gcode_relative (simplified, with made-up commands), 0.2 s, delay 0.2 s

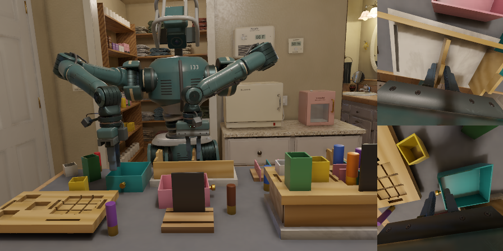R 515 -232 100, 0 1 -100, -99 15 0, 24. L 416 19 84, -1 0 -100, -14 -99 0, 20. Base. Camera 1341 -57 365, -98 7 -18, 8 100 -4

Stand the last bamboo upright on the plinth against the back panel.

T2 G91 G1 X3.7 Y23.8 Z30.7 A0.0 B0.0 C0.0 S28.4
